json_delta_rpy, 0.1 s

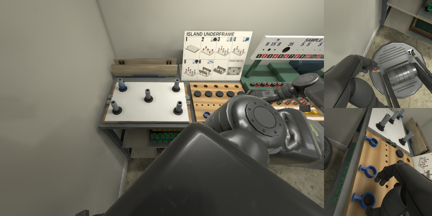R -37 -631 897, 1 0 -100, 89 45 1, 56, tips 15 11 124, 24 82 126, 7 82 125, -10 40 66, -22 39 59. L 100 145 789, -61 -36 -71, -75 -2 66, 96, tips 15 12 123, 21 -106 124, 4 -106 125, -13 -107 122, -28 -104 102. Base. Head -46 54. Camera 43 -55 1417, 40 -42 -81, -72 -69 1

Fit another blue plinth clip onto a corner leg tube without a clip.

{"right": {"position": {"x": -0.9, "y": -0.5, "z": -0.7}, "grip": 0.59}}
